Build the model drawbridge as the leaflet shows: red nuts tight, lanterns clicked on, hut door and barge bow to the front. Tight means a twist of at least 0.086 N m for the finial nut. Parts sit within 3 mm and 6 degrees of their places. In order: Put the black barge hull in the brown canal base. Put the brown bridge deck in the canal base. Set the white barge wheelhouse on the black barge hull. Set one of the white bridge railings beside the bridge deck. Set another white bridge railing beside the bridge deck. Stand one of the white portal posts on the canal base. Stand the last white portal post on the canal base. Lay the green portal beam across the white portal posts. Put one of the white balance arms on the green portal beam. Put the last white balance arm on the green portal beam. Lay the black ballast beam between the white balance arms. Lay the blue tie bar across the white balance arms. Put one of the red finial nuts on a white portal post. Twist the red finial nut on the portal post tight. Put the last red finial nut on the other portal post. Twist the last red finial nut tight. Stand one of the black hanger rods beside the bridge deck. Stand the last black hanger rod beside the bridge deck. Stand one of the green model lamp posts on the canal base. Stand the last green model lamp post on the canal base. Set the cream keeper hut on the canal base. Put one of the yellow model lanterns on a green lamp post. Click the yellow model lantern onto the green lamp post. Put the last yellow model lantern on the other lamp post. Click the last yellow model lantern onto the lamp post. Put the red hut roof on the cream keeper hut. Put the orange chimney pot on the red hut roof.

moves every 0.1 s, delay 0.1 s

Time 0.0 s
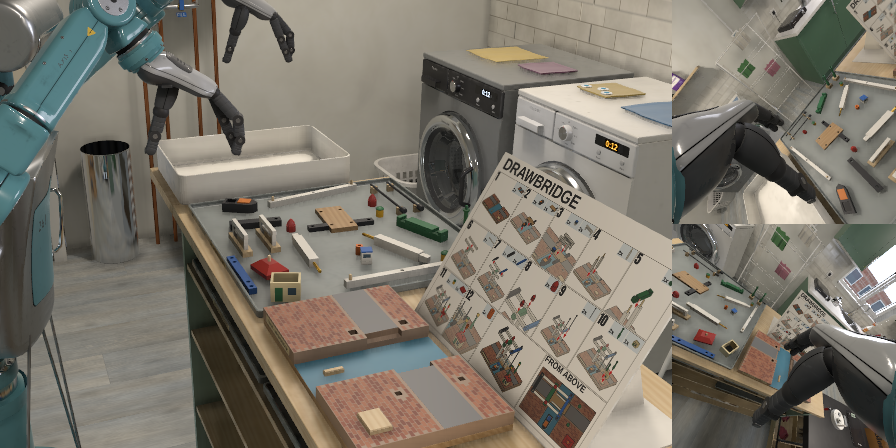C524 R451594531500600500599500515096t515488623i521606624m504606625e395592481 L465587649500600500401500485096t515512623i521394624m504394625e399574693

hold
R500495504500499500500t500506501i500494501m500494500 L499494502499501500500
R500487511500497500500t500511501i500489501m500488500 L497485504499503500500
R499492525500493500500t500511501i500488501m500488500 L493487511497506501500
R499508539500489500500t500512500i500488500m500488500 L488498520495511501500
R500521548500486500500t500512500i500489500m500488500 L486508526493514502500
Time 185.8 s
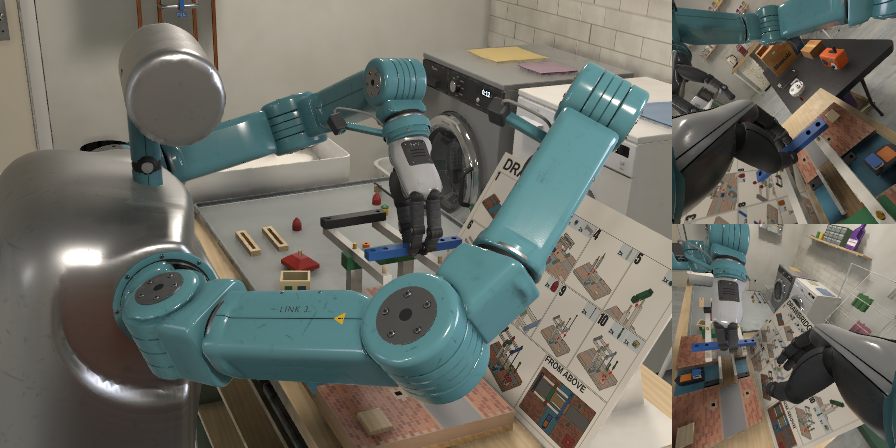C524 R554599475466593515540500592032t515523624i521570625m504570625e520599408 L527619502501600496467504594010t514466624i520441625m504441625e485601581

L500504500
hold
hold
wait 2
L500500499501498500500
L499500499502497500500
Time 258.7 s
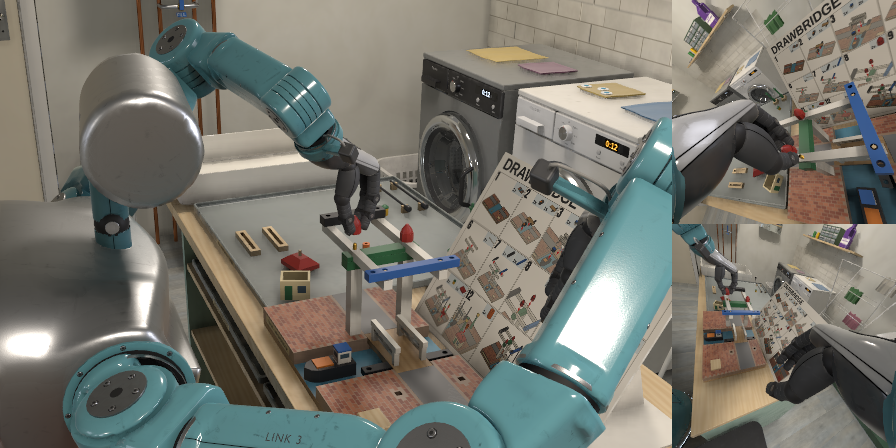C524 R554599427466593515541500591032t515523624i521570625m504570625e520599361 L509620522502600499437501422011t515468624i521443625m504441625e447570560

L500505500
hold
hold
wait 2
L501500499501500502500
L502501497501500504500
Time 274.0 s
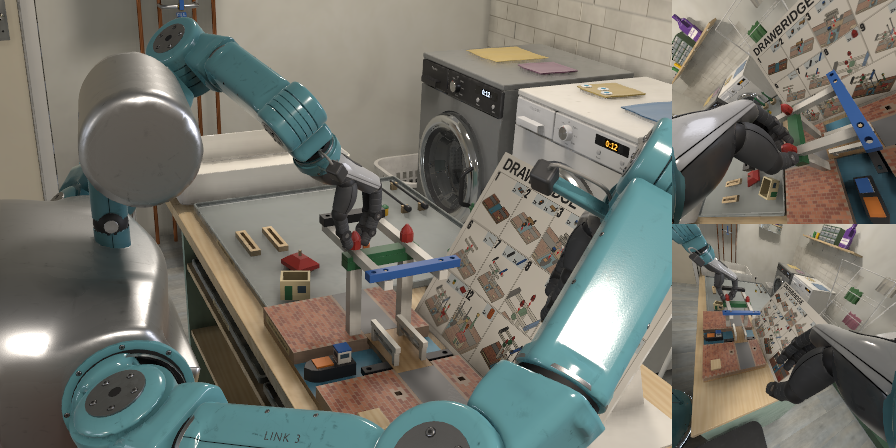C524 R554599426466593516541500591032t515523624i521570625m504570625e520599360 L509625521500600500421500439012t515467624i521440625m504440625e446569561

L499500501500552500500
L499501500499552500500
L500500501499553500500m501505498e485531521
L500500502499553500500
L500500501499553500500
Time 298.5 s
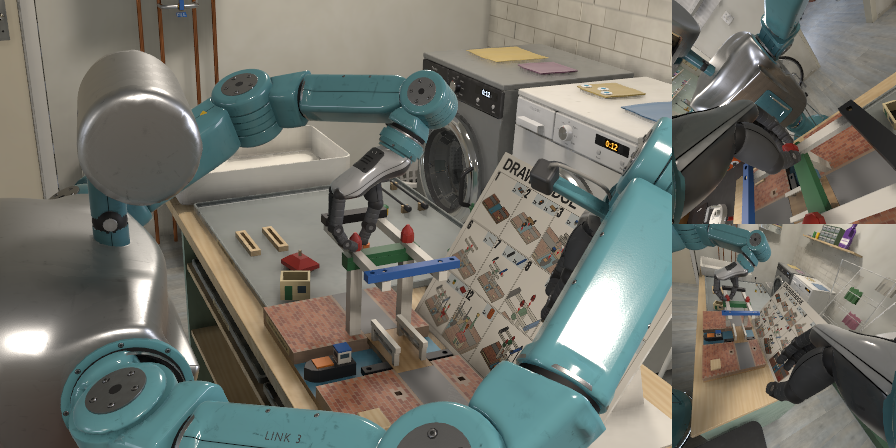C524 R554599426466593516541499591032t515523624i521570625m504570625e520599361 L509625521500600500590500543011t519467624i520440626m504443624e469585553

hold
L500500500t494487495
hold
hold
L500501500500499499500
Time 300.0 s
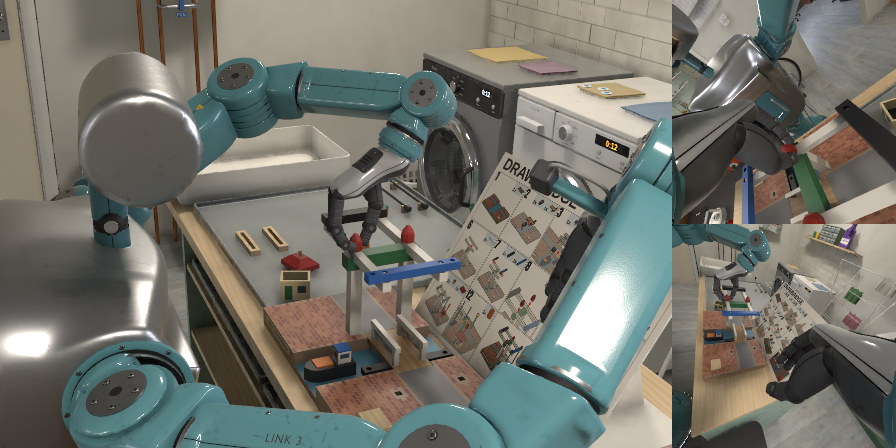C524 R554599427466593516541500591032t515523624i521570625m504570625e520600361 L509625521500600500589500546011t515467624i521441626m504442625e468582553

L501501500500498500500
L500501500500498500500
L500501501500498500500
L501501501500498500500
L501501500500498500500
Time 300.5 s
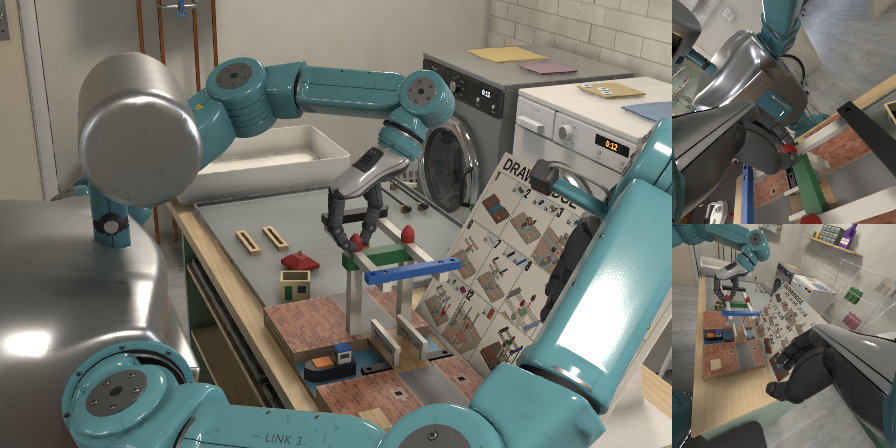C524 R554599427466593516541500591032t515523624i521570625m504570625e520600361 L509625521500600500587500550011t514467624i521441626m504442625e467583553

L500501500500498500500
L500501500501498500500
L501501500501498500500e500497498
L501501500500498500500e499497499
L501501501500498500500
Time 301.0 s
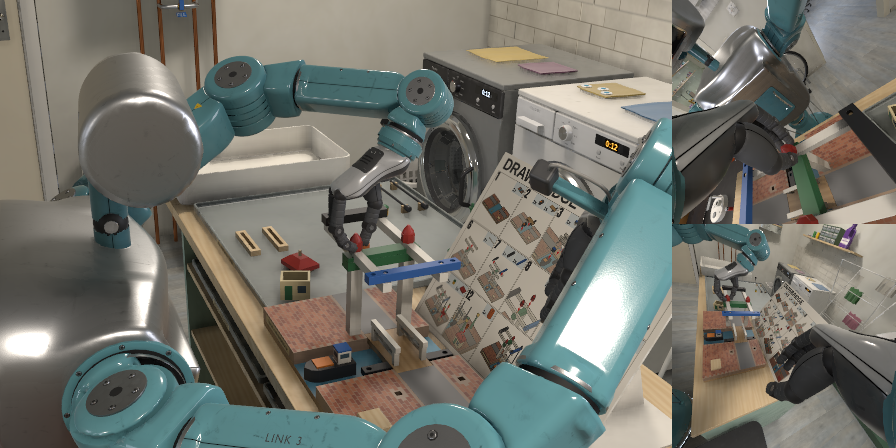C524 R554599427466593515541500591032t515523624i521570625m504570625e520600361 L509625521500600500585500553011t514467624i521441625m504441625e467582554

L500501501500498500500
L500501500500498500500
L501501500500498500500
L501501500500497500500
hold
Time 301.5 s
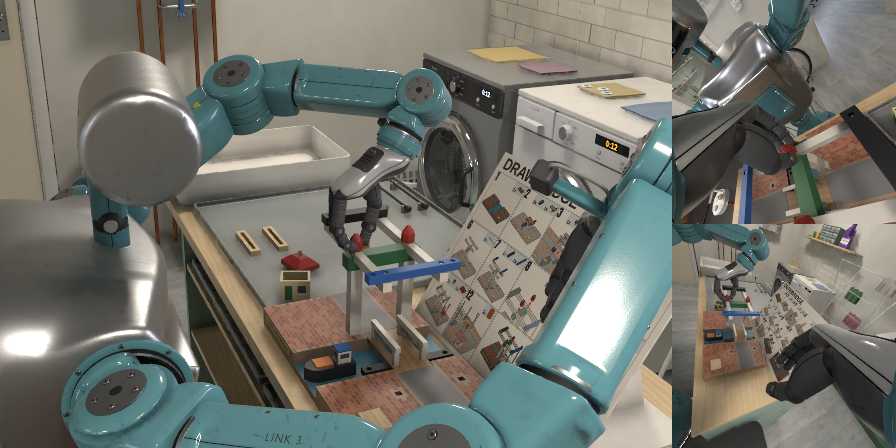C524 R554599427466593515541500591032t515523624i521570625m504570625e520600361 L509625521500600500582500557011t513467624i521441625m504441625e466582554

L501501500500498500500t500487496
L501501500500498500500
L500501500500498500500
L500501501500497500500
hold
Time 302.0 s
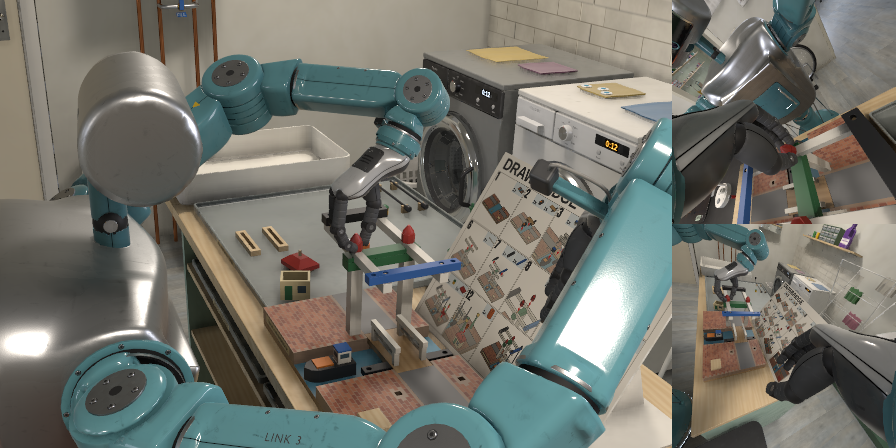C524 R554599427466593516541500591032t515523624i521570625m504570625e520600361 L509625521500600500580500560011t513467624i521442625m504441626e466582555

L501501500501498500500
L501501500501497500500
hold
L501501501500498499500t501487496i499513495m500505498
L501501500500497499500
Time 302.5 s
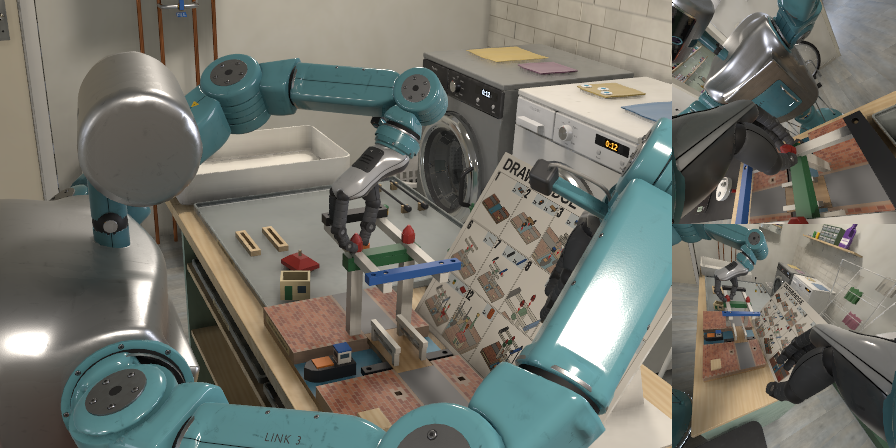C524 R554599427466593516541500591032t515523624i521570625m504570625e520600361 L509625521500600500577500564011t513467624i521442625m504440626e465582556

L501501500500497500500
L501501500500498500500
L501501501500498500500
L501501501500498500500t502490497i499509497m501504499
Lt501497499i500503499m500501499
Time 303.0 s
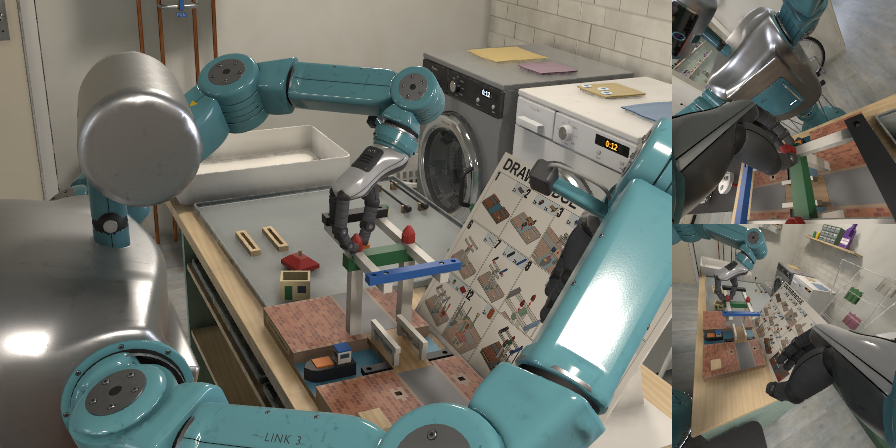C524 R554599427466593516541500591032t515523624i521570625m504570625e520600361 L509625521500600500574500567011t513467624i522442625m503440625e464582557

L501501500t500501500i500499500m500499500
Lt500501500i500499500
Lt500502500i500499500m500498500
Lt500502500i500498500m500498500
Lt500505500i500494500m500494500
L500500500t501503500i499494499
Lm501497500
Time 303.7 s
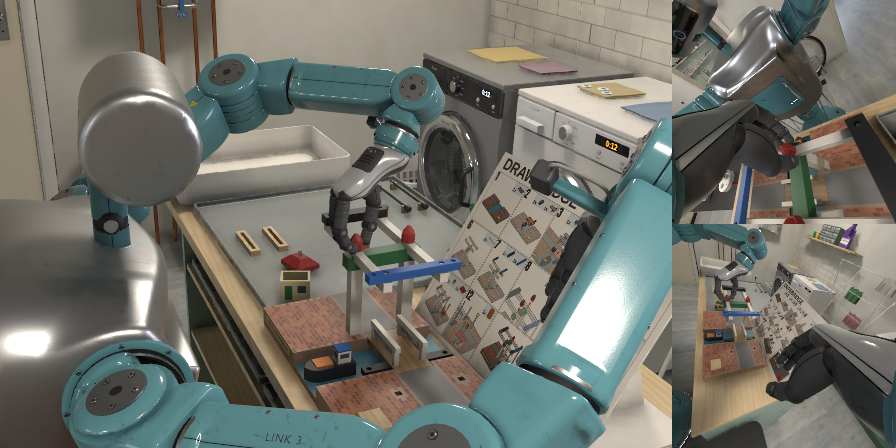C524 R554599427466593515541500591032t515523624i521570625m504570625e520600361 L509626521500600500574500568019t513471624i522437626m503436625e464582557

Li499499500
L500498500t501503501i500497501m501498500
L500488500e499493495
L500477500t501502500i500498500m500498500
L500471500
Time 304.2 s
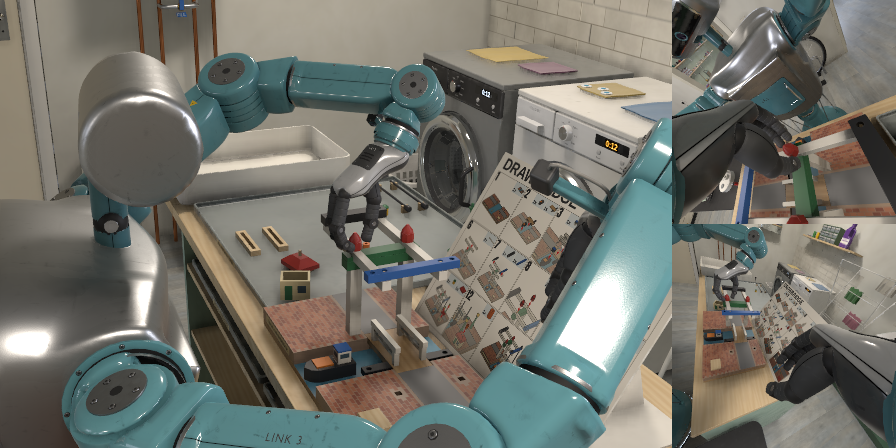C524 R554599427466593515541500591032t515523624i521570625m504570625e520600361 L509623521500600500574500568028t514475625i521431626m504432626e464581556

L500470501500499500500
L501474507501496498500e496489494
L502480513503492496500
L503492521504488495500
L505504527505485493500
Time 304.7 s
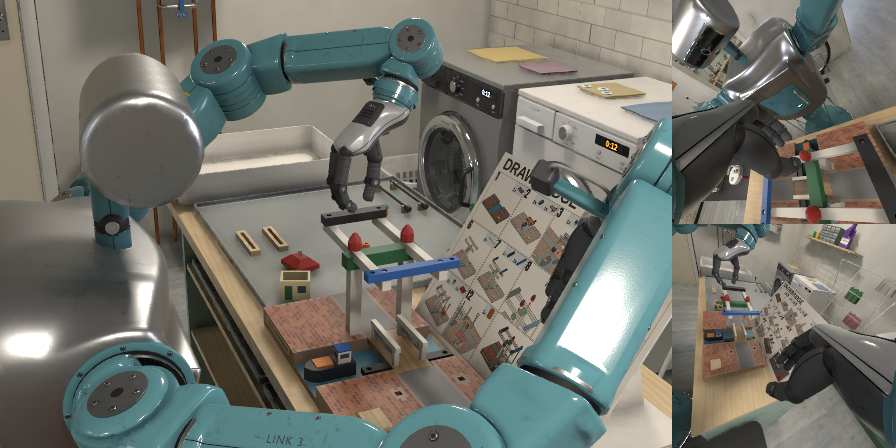C524 R554599427466593516541500591032t515523624i521570625m504570625e520600361 L509609524503600502569497572030t515475624i521431626m504431626e462575553

L505509530505483492500e484506522
L505508529505483492500e482505520
L505508528505483492500
L505508528505483492500
L505508529505483493500
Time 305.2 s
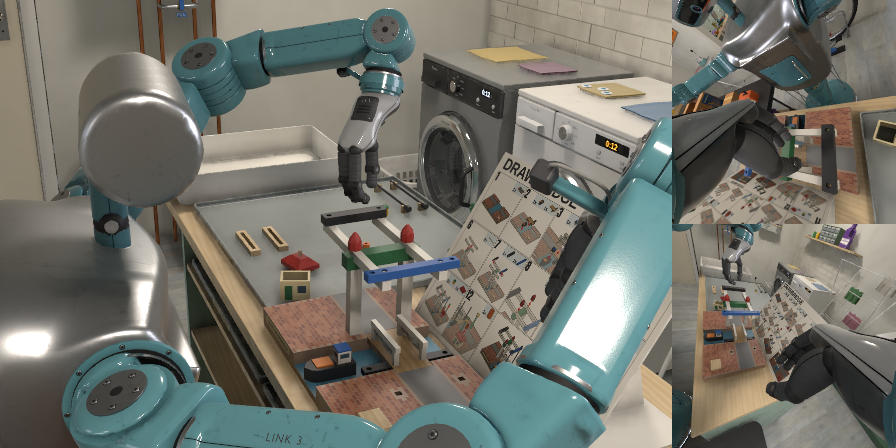C524 R554599427466593516541500591032t515523624i521570625m504570625e520600361 L513612540515598513543481589030t515475624i521431626m504431626e453577563

L506508529505483493500
L506508529505484492500
L505508529505484492500e484507513
L505508528505483492500e485507512
L506508528505483492500
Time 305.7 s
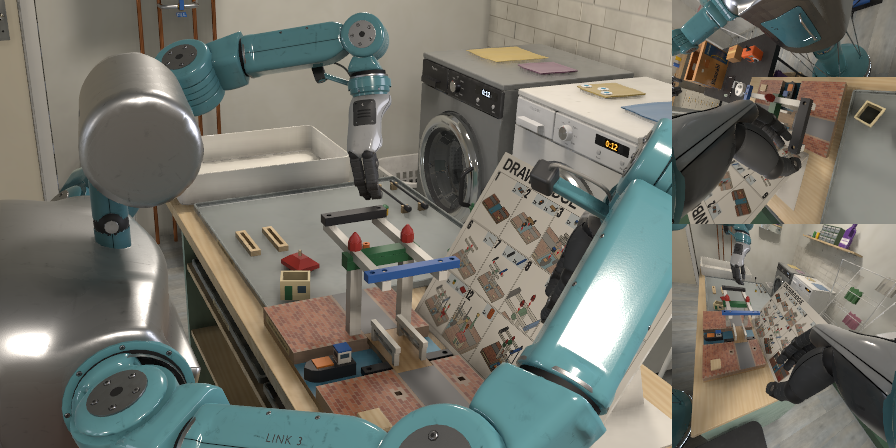C524 R554599427466593516541500591032t515523624i521570625m504570625e520600361 L516617556522594528510470595030t515475624i521431626m504431626e444580570

L506508528505483492500
L506508528505483492500
L506508529506484492500
L506508529506484492500
L506509528505483492500
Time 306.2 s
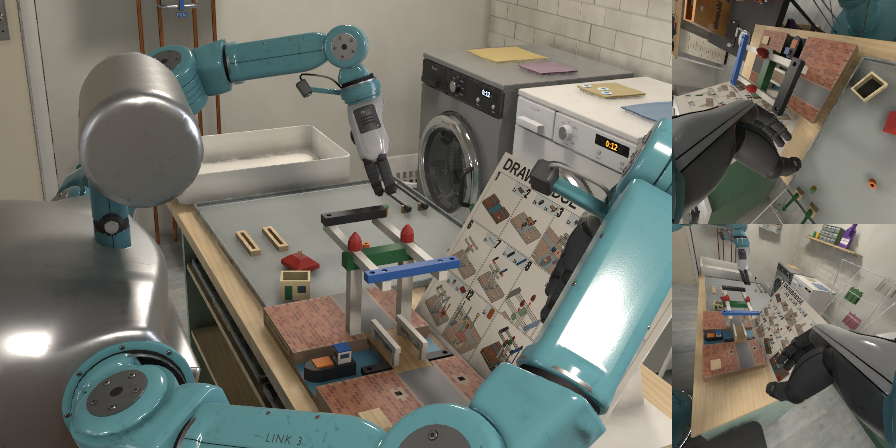C524 R554599427466593516541500591032t515523624i521570625m504570625e520600361 L520621573524587544474462589030t515475624i521431626m504431626e437583575

L506508528505483492500
L506508529505483493500
L506508529505483493500
L507509528505484492500e497513507
L507509528505484492500
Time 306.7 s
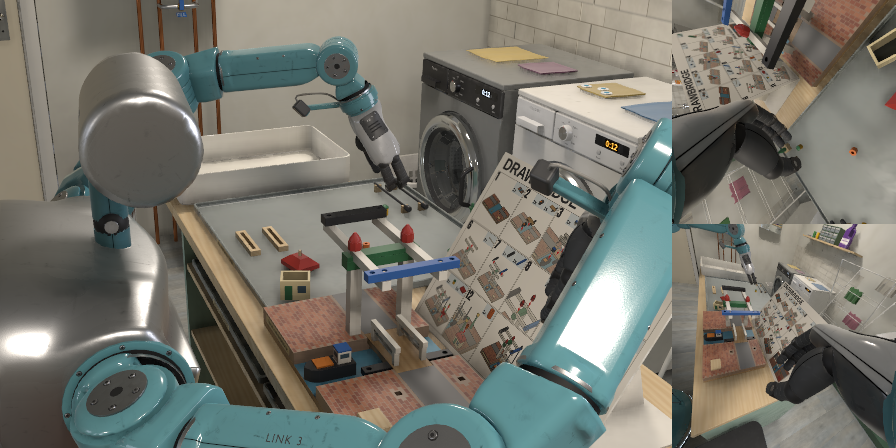C524 R554599427466593516541500591032t515523624i521570625m504570625e520600361 L524625589519579559442460572030t515475624i521431626m504431626e434585577

L507509529506483492500
L507508529506483492500
L507508528505484492500
L507509529505484492500e505508502
L507509529506483492500e508510502
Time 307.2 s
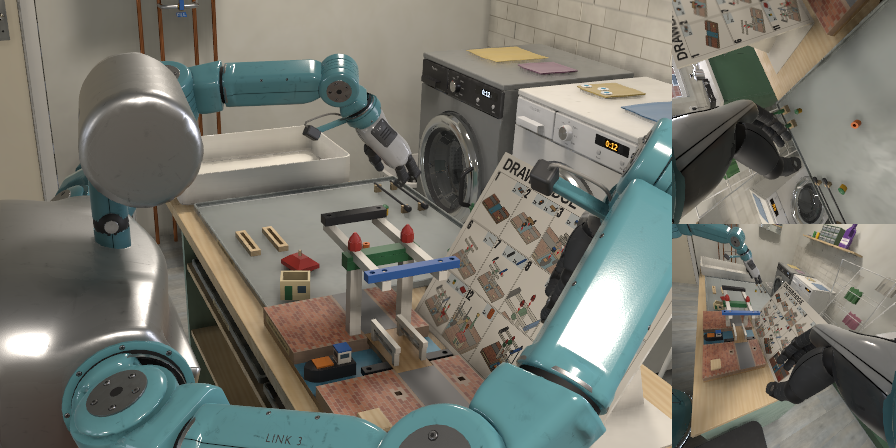C524 R554599427466593516541500591032t515523624i521570625m504570625e520600361 L528630605510571570418466546030t515475624i521431626m504431626e434590579

L507508529506483492500e510507500
L507508529505483492500e513507499
L507508529505483493500e515511499
L508508529506484493500
L507508527505485493500
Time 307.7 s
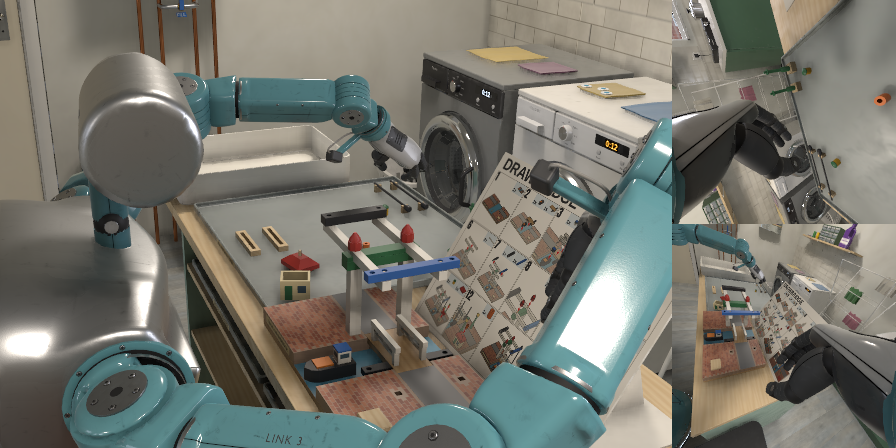C524 R554599427466593515541500591032t515523624i521570625m504570625e520600361 L531634621495564577404476514030t515475624i521431626m504431626e440595579

L504505517503490495500
hold
L500500500
L500500500
L501501502501499500500
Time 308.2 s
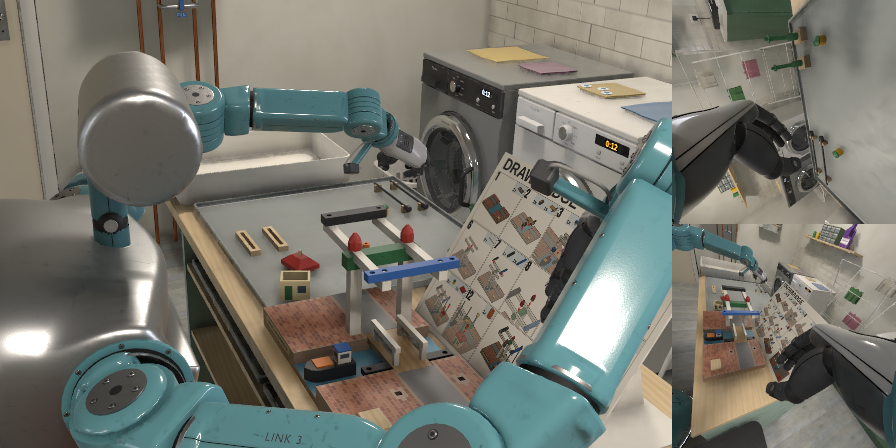C524 R554599427466593515541500591032t515523624i521570625m504570625e520600361 L533636629488561578402483498030t515475624i521431626m504431626e445597578

L503504513503493497500
L506507524504487494500
L508509529505484492500
L508509530505484492500
L507516527505485493500
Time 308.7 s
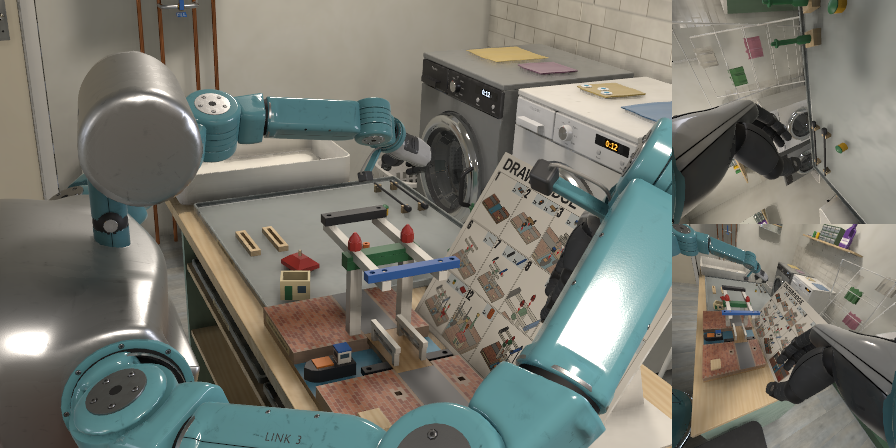C524 R554599427466593515541500591032t515523624i521570625m504570625e520600361 L535639638479558579402490481030t515475624i521431626m504431626e453601575

L506525522504488495500
L504529513503493497500
L502527505502497498500
L500516502501499499500
L500506501
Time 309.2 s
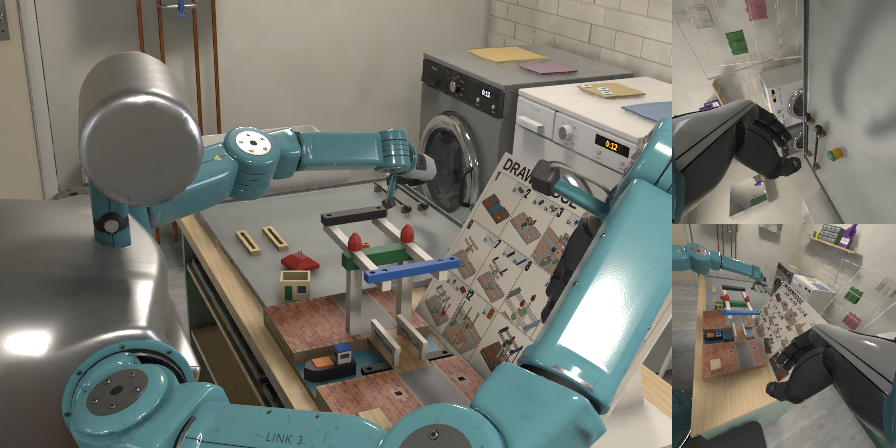C524 R554599427466593515541500591032t515523624i521570625m504570625e520600361 L537651647470556577407500463030t515475624i521431626m504431626e467614567

hold
hold
hold
Lt500504501i500495501m500504498
Lt500515502i498483502m500517486
Lt500525502i496475501m501525467
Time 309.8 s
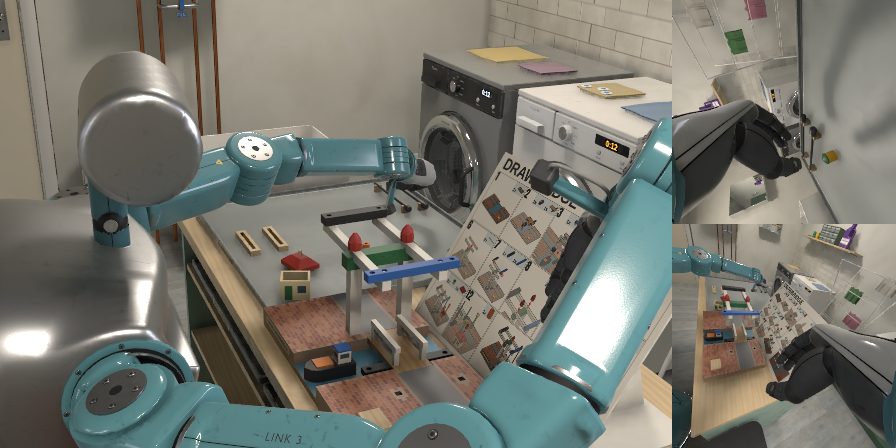C524 R554599427466593515541500591032t515523624i521570625m504570625e520600361 L537652647470556577407500463032t515477625i521428626m504434624e467615566

Lt501528499i495471497m502518461
Lt500523497i496480496m502508466
Lm501502484
Lm500502493
Lm500500496
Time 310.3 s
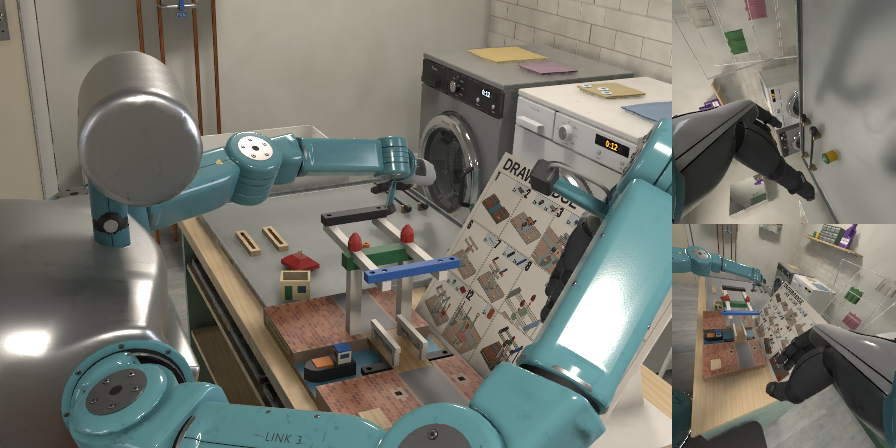C524 R554599427466593515541500591032t515523624i521570625m504570625e520600361 L537652647470556577407500463070t515511624i515395624m506457578e467615566

hold
Lt500501500
B505500500
B517500502
B531500503
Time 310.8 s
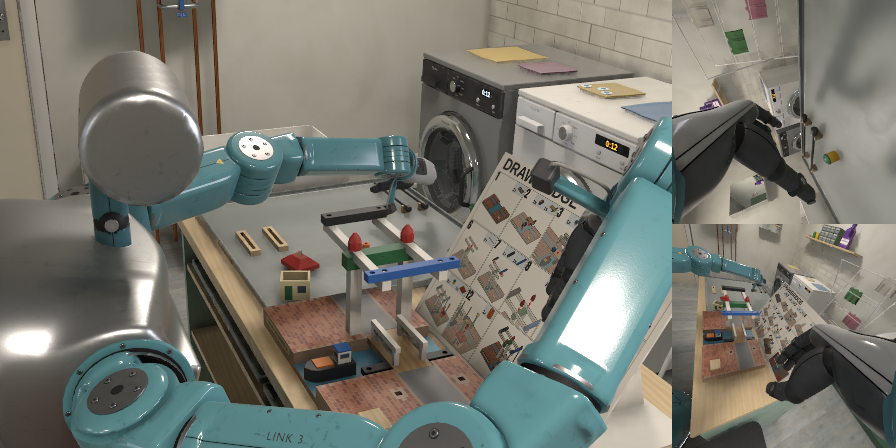C524 R555598427466593516541499591032t515523624i521570625m504570625e521600361 L538652648470556577407501463072t515513623i515395624m506457574e468615567

B540499504
B538499504
B526500503
hold
hold
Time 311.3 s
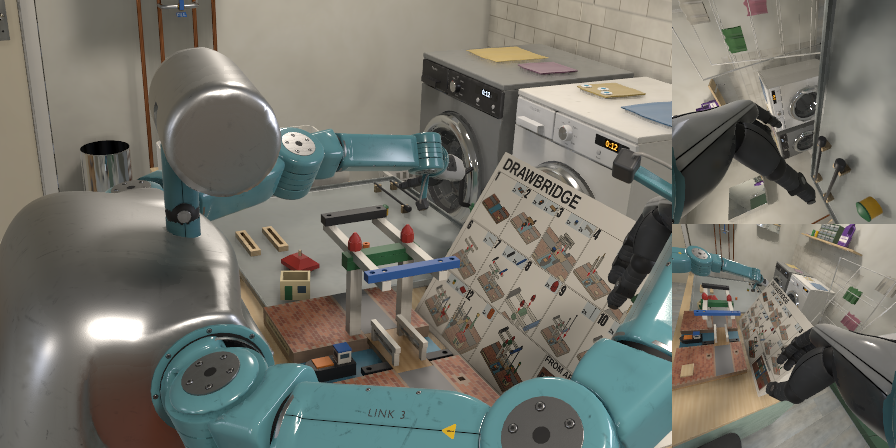C524 R573599436465593515539500592032t515523624i521570625m504570625e539600369 L553653656468556577408500462072t515512623i515395624m506457574e483615574

hold
hold
hold
hold
hold
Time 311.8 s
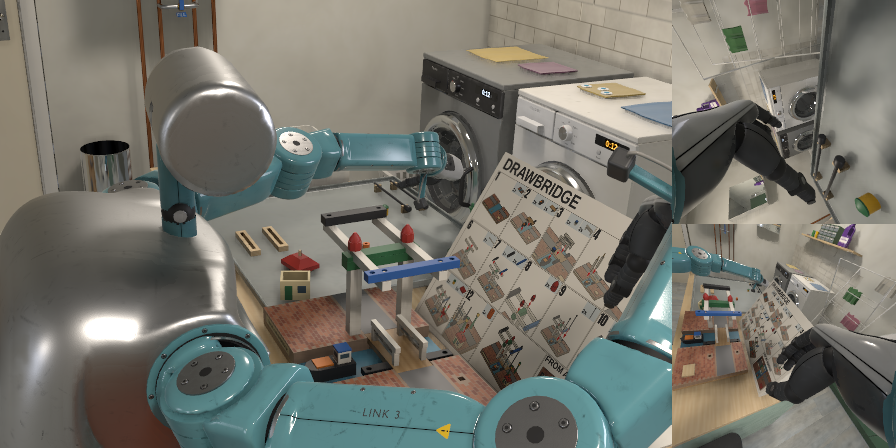C524 R571599435466593515539500592032t515523624i521570625m504570625e539600369 L552652655468556577408500462072t515512623i515395624m506457574e483615573

hold
hold
hold
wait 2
L500501500t500498501i500503501
L500507499t500492502i500511502
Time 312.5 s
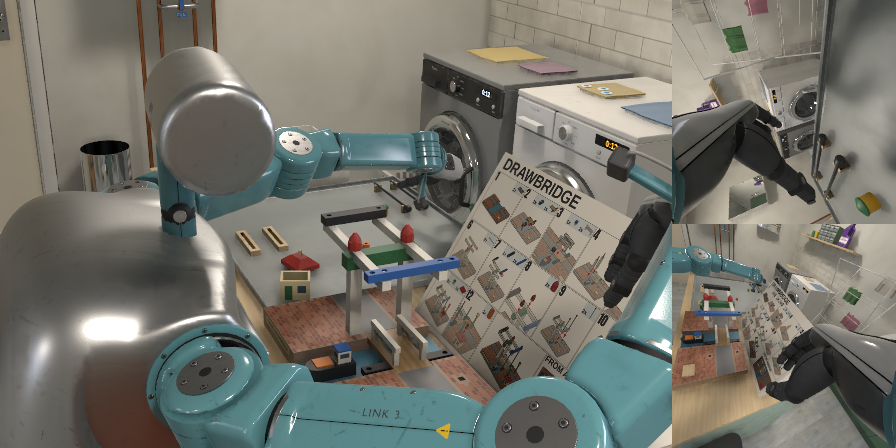C524 R571599435466593515539500592032t515523624i521570625m504570625e539600369 L552652655469556577408500462072t515512623i515395624m506457574e483615574

L500514499t500487501i500516501
L500515499t500488500i500514500
L500512499t500490500i500511500
L499506500t500489500i500511500
Lt500487500i500513500
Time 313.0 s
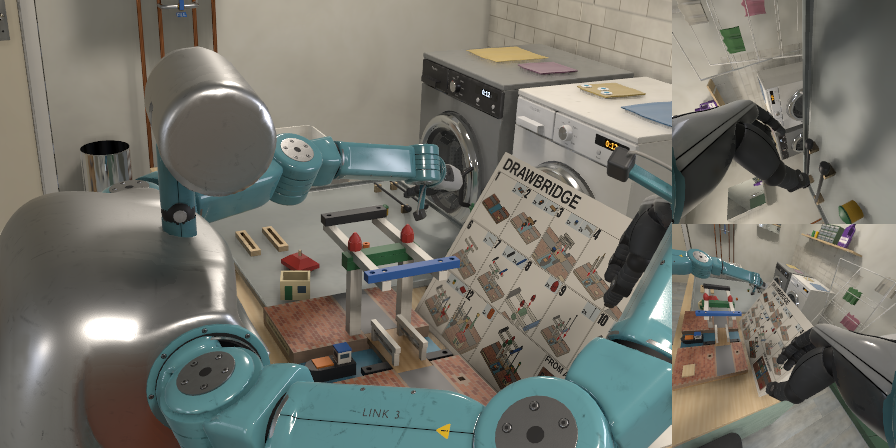C524 R571599435466593515539500592032t515523624i521570625m504570625e539600369 L552658655469556577408500462046t515496624i515415625m506457574e483618573

L500501500t500489500i500512500
Lt500490500i500512500
Lt500491500i500512500
Lt500491500i500505500
Lt500490500i500505500
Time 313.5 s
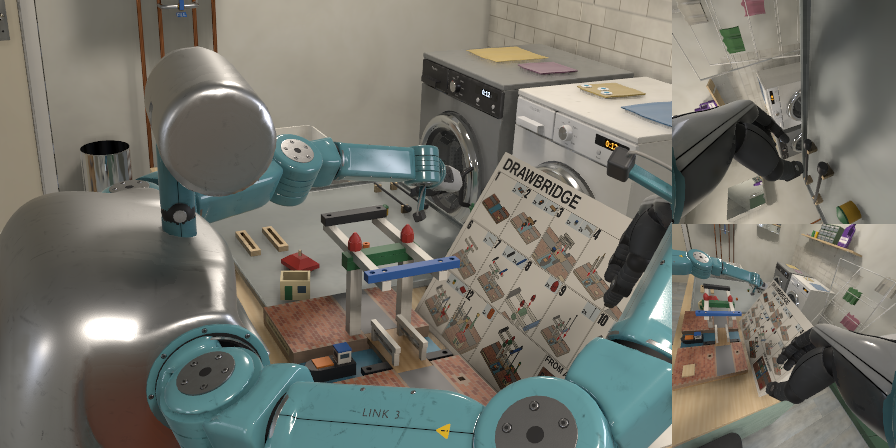C524 R571599435466593515539500592032t515523624i521570625m504570625e539600369 L552658655469556577408500462020t515480625i515434626m506457574e483618573

Lt500500499i500503499
Lt501495499i501509498m500500499
Lt500496500i500501500m500499500
Lt500496501m500500501
Lt500497500m500500501
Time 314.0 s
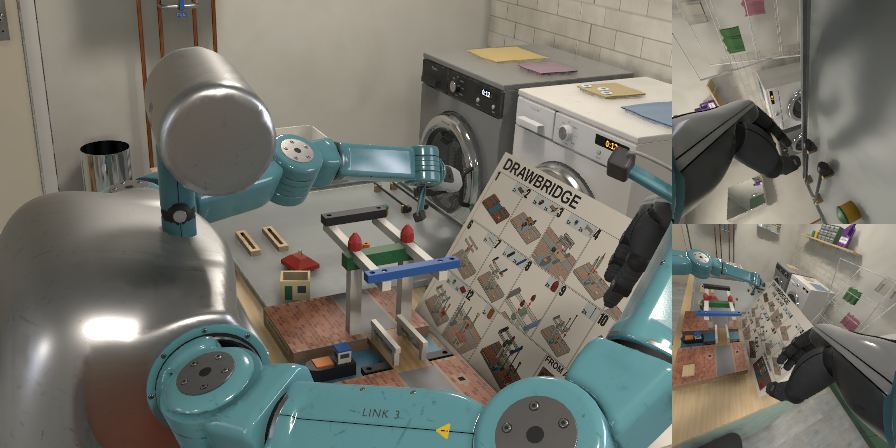C524 R571599435466593515539500592032t515523624i521570625m504570625e539600369 L552658655469556577408500462010t515472624i516439625m506456574e483618573

Lt500496499i500504499m500500499
Lt500499500i500499500m500500499
hold
Lm500500501
hold
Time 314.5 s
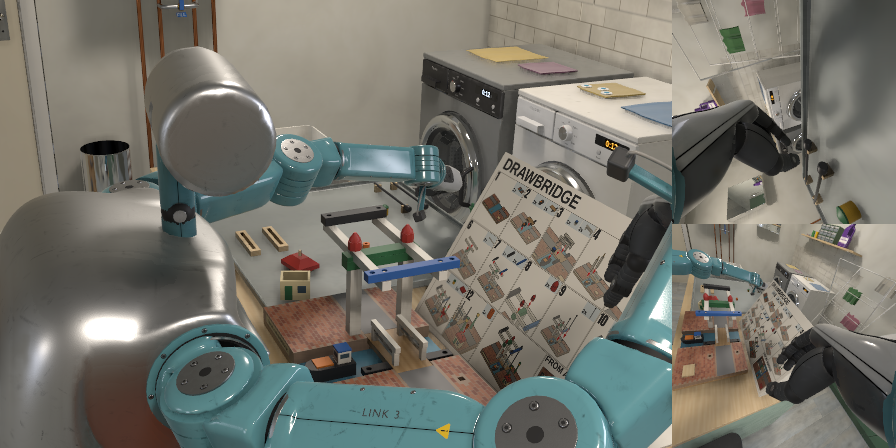C524 R571599435466593515539500592032t515523624i521570625m504570625e539600369 L552658655469556577408500462009t515470625i516437625m506456574e483618573

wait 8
L499509500
L499517499
L499518499
L500513500
L500508500
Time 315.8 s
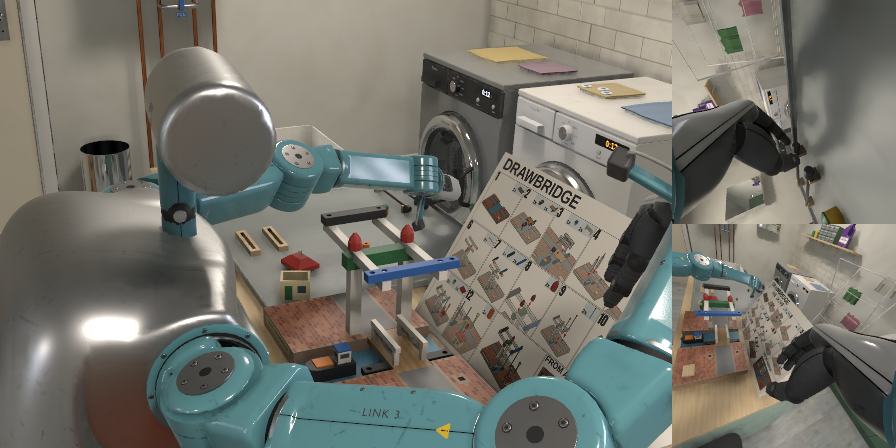C524 R571599435466593515539500592032t515523624i521570625m504570625e539600369 L551664655468556577408500462009t515470625i516437625m506456575e483621573

hold
hold
Lt500496500i500502500
Lt500494500i500504500
Lt500494500i500504500
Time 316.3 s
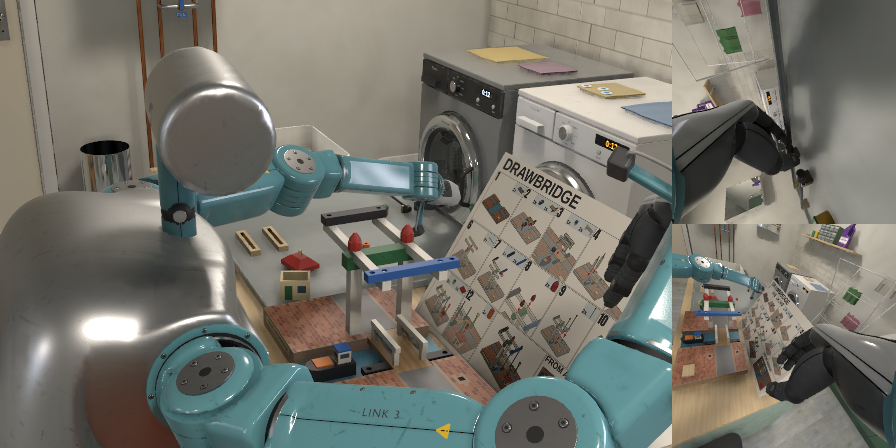C524 R571599435466593515539500592032t515523624i521570625m504570625e539600369 L551666655469556577408500462007t515469625i516438625m506456575e484622573

Lt500494500i500504500
Lt500498500i500501500
Lt500496498i500504498m500500499
Lt500492497i501508497m500500497
Lt501491497i502509497
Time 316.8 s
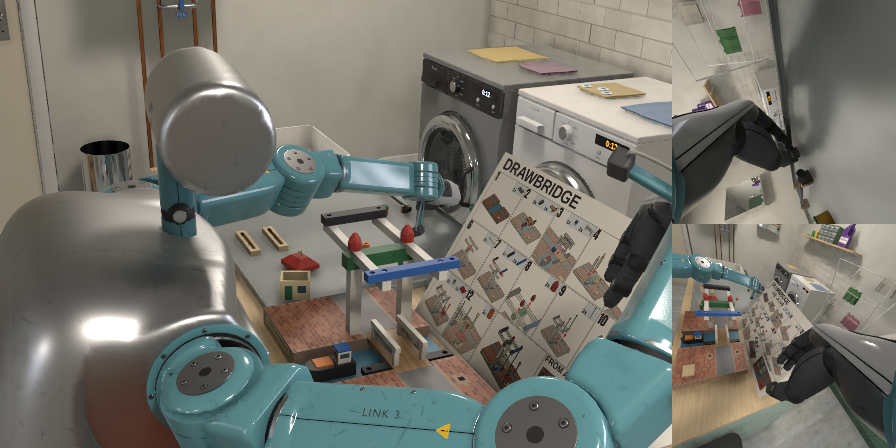C524 R571599435466593515539500592032t515523624i521570625m504570625e539600369 L551666655469556577408500462001t515464625i516440625m506456574e484622573

L500499500m500500497
L500494500i501508498m500500497
L500488500m500500497
L500485500m500500497
L500486500
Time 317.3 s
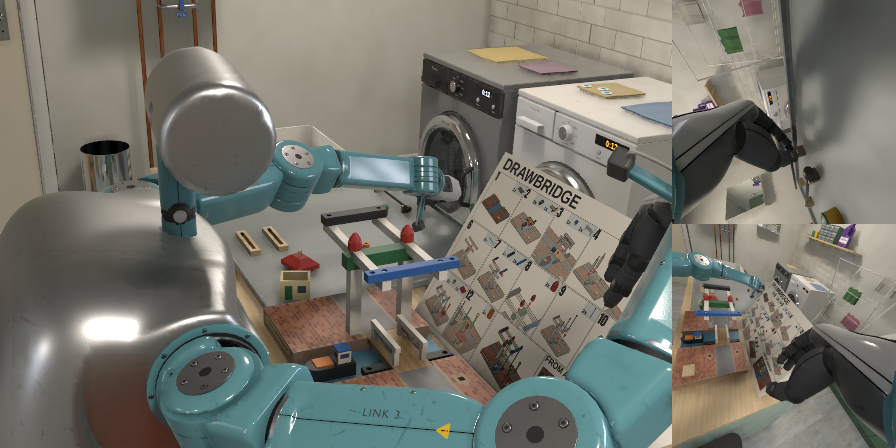C524 R571599435466593515539500592032t515523624i521570625m504570625e539600369 L551662655469556577408500462001t515464624i516441625m507456569e483621573

L500492500m500500497
hold
hold
Lm500500497
hold
hold
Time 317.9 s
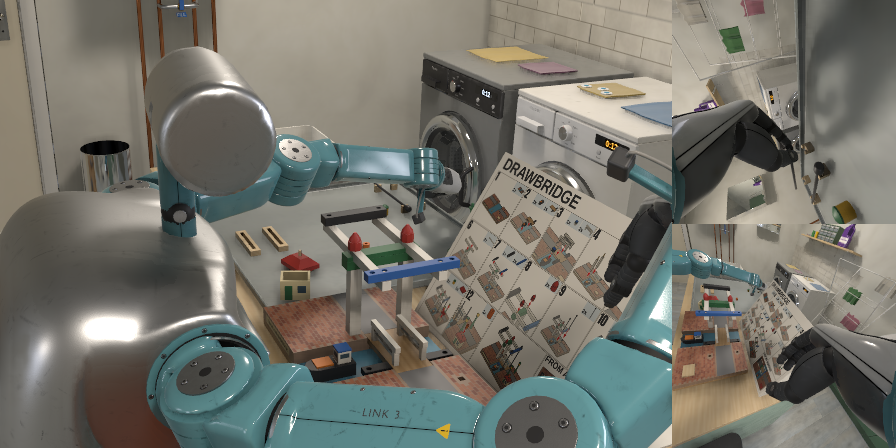C524 R571599435466593515539500592032t515523624i521570625m504570625e539600369 L551660655468556577408500462001t515464624i516441625m507456565e482618574

L500488497498500500500
L500475491497501500500m500499499
L499469477493501499500e480467512
L497470463489502498500
L497471455486502497500
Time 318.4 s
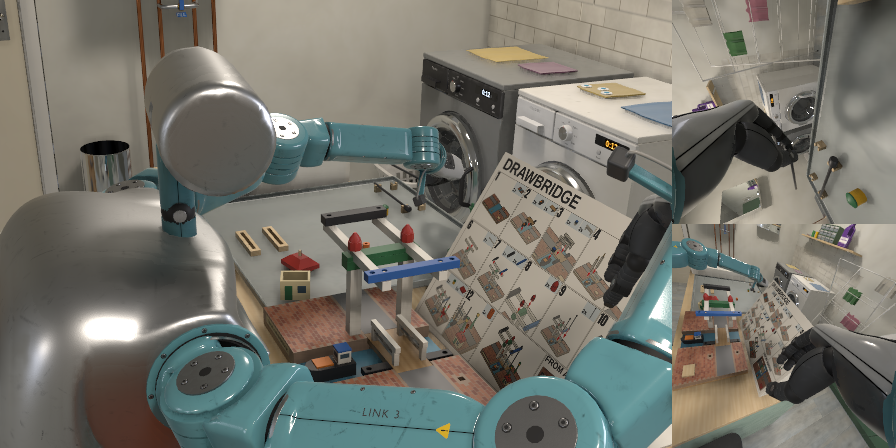C524 R571599435466593515539500592032t515523624i521570625m504570625e539600369 L551650648470562573407498463001t515464624i516441625m507455563e478610578

L497471453485502496500
L497472452485502497500
L497472452485502497500
L497472453484503497500e487482500
L497472453484503497500e491483499
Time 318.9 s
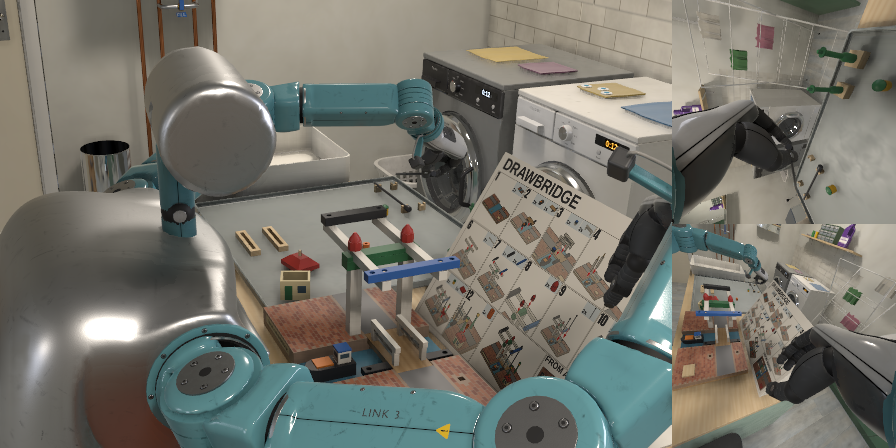C524 R571599435466593515539500592032t515523624i521570625m504570625e539600369 L549635621478580555405495469001t515464624i516441625m507455563e465597583

L497472452485502497500e493486498
L498474452485502497500e494486497
L498473453484502497500
L497472453484502497500
L498473452485503497500
